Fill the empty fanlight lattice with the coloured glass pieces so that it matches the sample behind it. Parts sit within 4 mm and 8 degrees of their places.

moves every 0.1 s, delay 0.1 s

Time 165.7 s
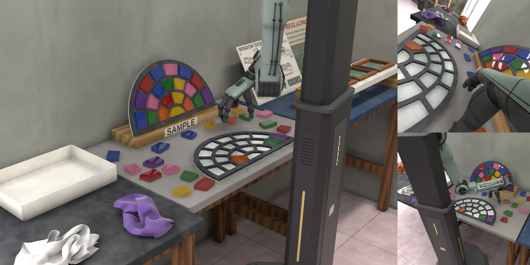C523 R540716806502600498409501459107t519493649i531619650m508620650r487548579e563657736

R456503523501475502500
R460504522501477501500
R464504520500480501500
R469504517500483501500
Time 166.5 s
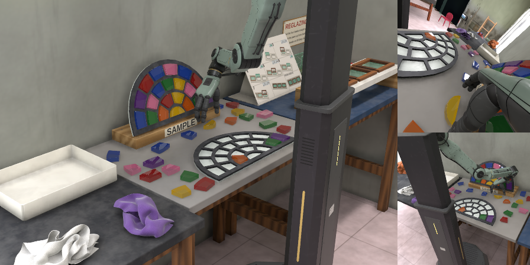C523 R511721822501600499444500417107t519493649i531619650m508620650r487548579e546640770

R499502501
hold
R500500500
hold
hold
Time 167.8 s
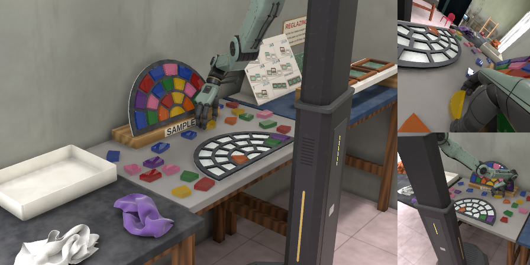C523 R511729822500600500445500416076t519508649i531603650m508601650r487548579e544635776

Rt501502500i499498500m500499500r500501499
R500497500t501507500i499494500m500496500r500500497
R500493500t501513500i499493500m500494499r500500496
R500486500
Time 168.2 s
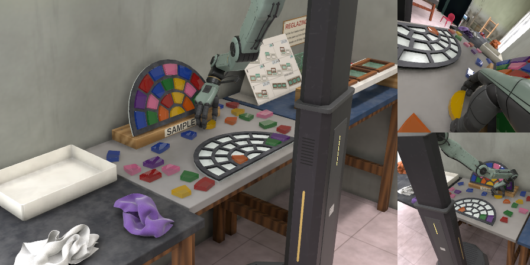C523 R511728822500600500445500416072t519509649i531604650m508598650r487548577e544636775

R500480500501501500500t501513499i500490499m500495499r500500497
R501481498500507500500r500500497
R501485496500514500500i499488500m500497500r500500497
R502490494500522500500t501512499i499487500m500497500r500501497
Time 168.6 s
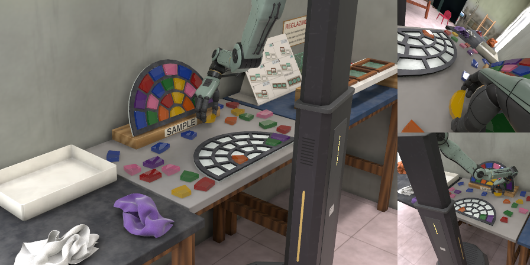C523 R511721822500600500439500421069t519511649i532604650m508593649r487548573e546640770

R502493493500528500500t501511499i499489500m500499500r500501497
R503495492500532501500t501509500r500501497
R503497492500534501500t502507500i499491500m500502501r500501497
R503499491500535500500t502505500m500503501r500501498
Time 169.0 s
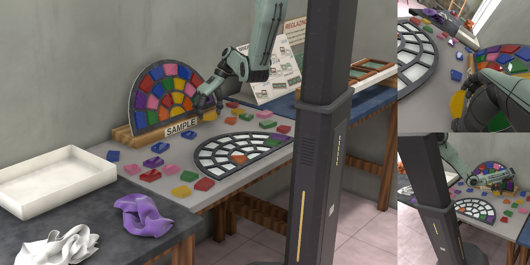C523 R512718819500600500411500455068t519511649i532604650m508592649r487549570e553650756

R502499491500535500500t502505500i499492500r500502499
R502501492500535501500
R503502492500535501500t501507500
R503502491501535500500t501509500i499491500m500499500
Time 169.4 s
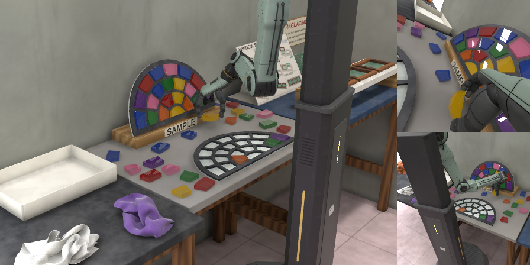C523 R513718815500600499400500507071t520509649i531603650m508594650r487551568e558657736

R502503491501535500500
R502505492501533500500t501510500
R502506493501532500500t501509500r500500499
R502506493501529500500
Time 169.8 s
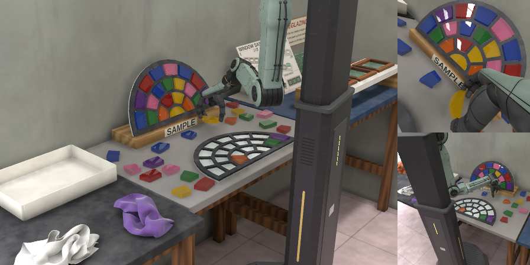C523 R514719811499600500418500557070t520510649i531603650m508594650r487552568e561660717

R502507493500525500500
R501510495500520499500
R501512497501515499500
R501514498501509500500
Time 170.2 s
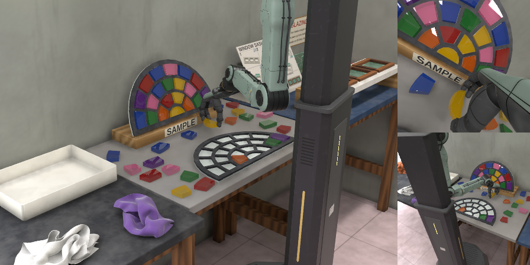C523 R515723809500600500443500582070t520510649i531603650m508593650r487551567e563660706

R500515498
R500512500t501508500i499492500
R500508500m500501500
R500504500
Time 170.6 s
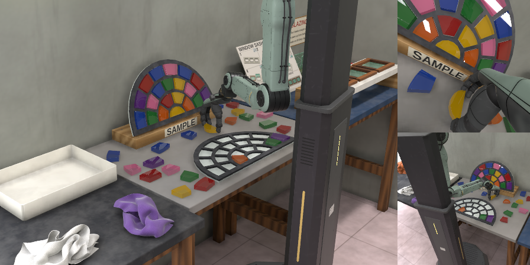C523 R515728809500600500447500585070t520509649i531603650m508593650r487551567e564660705

hold
R500500500m500499500
Rt502509500i499491500
hold
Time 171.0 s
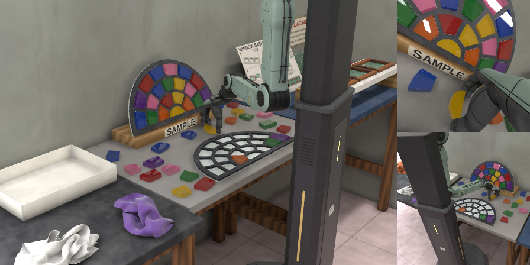C523 R515729809500600500447499585070t520509649i531603650m508594650r487551567e564660705

hold
R500491500t501511500
R500482500500499500500t501514499i499489499m500498499
R499481499500493500500t501515499
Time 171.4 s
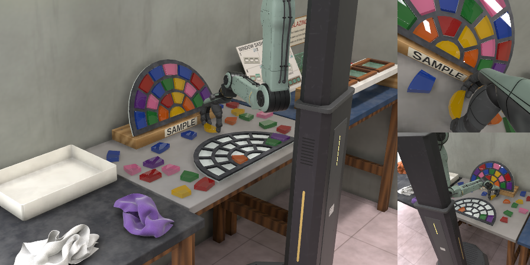C523 R515726809500600501447499585069t520510649i531603650m508593650r487551567e564660705

R499486499500486500500i498487499m500497499
R499490500500479500500
R499493500499473500500
R498494500499469500500
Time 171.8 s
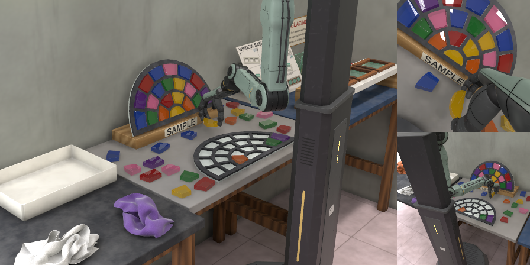C523 R515721808500600501427499569067t519511649i531604650m508590649r487551567e563660707

R498494499500467500500
R498495499499466500500
R498497499499466500500
R498498499499465500500
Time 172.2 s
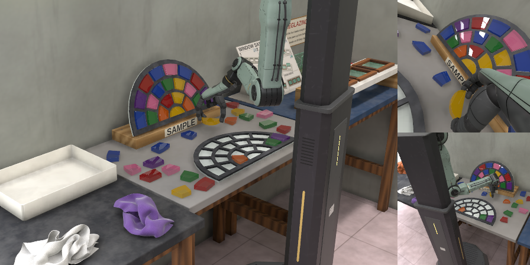C523 R514719808500600501403499525067t519511649i531604650m508590648r487551567e561660718

R498499499499464499500
R498499499499465499500
R498500499499465500500
R498502499499469500500
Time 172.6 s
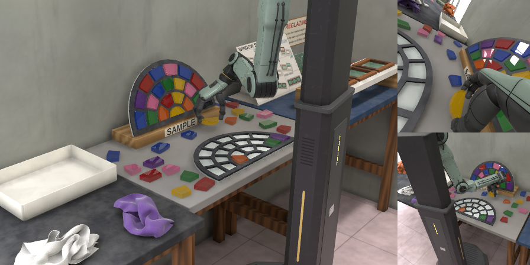C523 R513718807500600501406500465067t519511649i531604650m508590648r487551567e557657738

R498503499499476499500
R499504499499483499500
R499504499499488500500
R499503499500493500500
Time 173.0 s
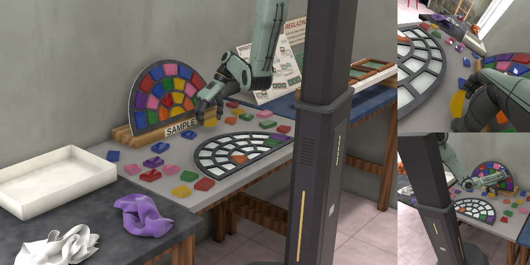C523 R512720807500600500419500441067t519511649i531604650m508590648r487551567e554654745

R500503500
hold
R500500500499500500500
hold
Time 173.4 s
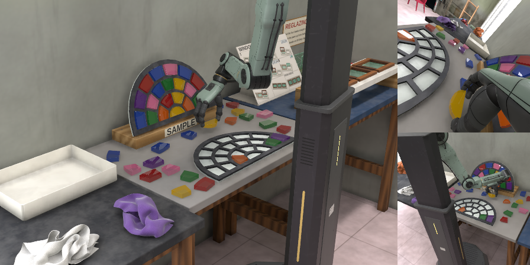C523 R512721807500600500422500438067t519511649i531604650m508590648r487551567e553654747

hold
R500496500499503499500
R500491500498508498500
R501489501497514496500
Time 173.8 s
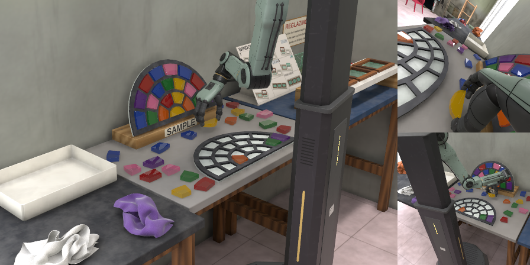C523 R512720807501600499420500440067t519511649i531604650m508590648r487551567e553653747

R501490501495519495500
R501491501492524495500
R502492501490527496500
R503493501489529496500
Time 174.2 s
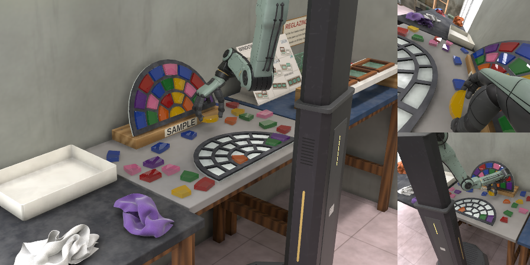C523 R513716807506599488405502469067t519511649i531604650m508590648r487551567e555654745

R503494502489529497500
R503496501489529498500
R504498501489529500500
R504500501491524501500
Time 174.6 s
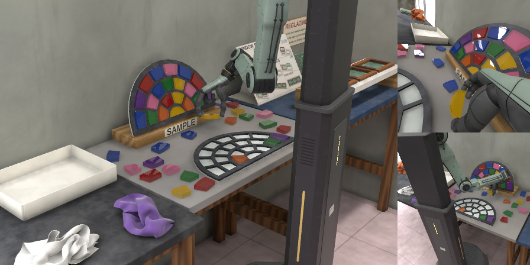C523 R514713807499595469401503513067t519511649i531604650m508590648r487551567e557656741

R503502501493519501500
R502504500496513500500
R501504500497508500500
R501504500498505501500
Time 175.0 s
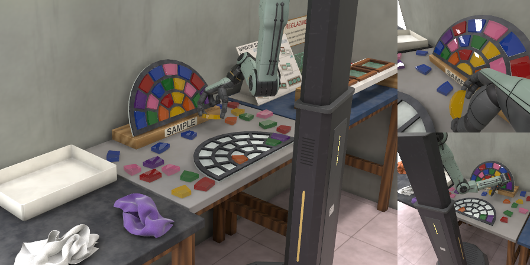C523 R515714807489592461408505538067t519511649i531604650m508590648r487551567e559657736

R500503500
hold
R500500500
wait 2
R501494501501504499500
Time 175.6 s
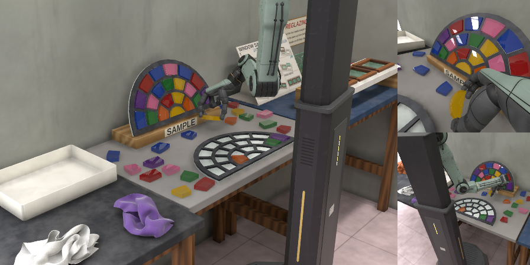C523 R515715807487591461409504541067t519511649i531604650m508590648r487551567e560657736

R501489502503509497500
R501489503504515495500
R501490503505521494500
R501491505505527492500
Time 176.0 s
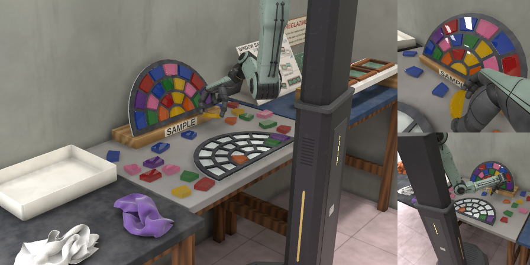C523 R515712808486593467418507556067t519511649i531604650m508590648r487551567e560659726

R501493507505531490500
R501495508504530490500
R501496508503529490500
R501497508502529489500
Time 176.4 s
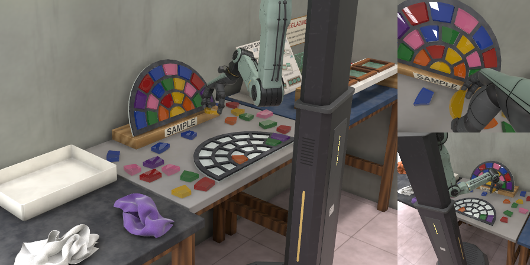C523 R516709812488597479452513587067t519511649i531604650m508590648r487551567e561660716

R500498508501528489500
R500499509499528489500
R500500510497530489500
R500501511496532489500
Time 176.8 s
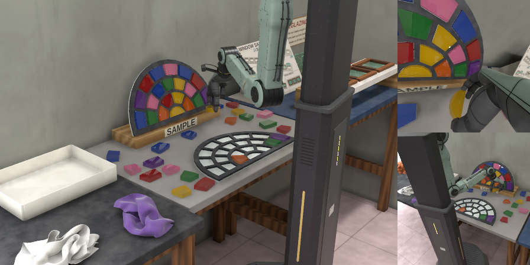C523 R517708815494598482491517598067t519511649i531604650m508590648r487551567e560660717

R501502511494533489500
R501504511492533489500
R501505510493528491500
R501506508494522494500
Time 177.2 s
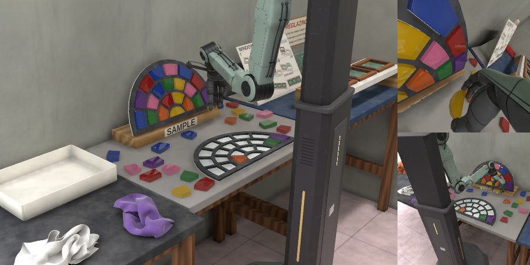C523 R518709819499597475542523588067t519511649i531604650m508590648r487551567e551658731

R501506506495515496500
R501506504496509497500
R501505501498505499500
R500504500
